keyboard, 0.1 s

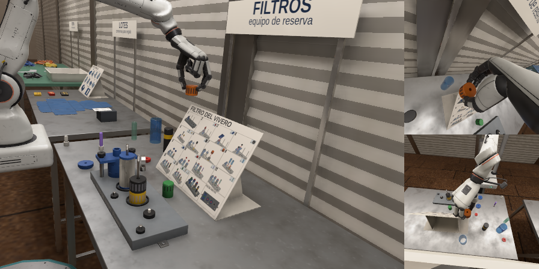R -27 164 1189, 0 100 0, 99 0 -15, 39, tips 21 36 176, 34 98 178, 9 95 177, -15 61 79, -31 60 72. Base. Camera 507, 3 29 96, 100 -9 0

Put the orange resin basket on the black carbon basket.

> a6 r3 s22 x15
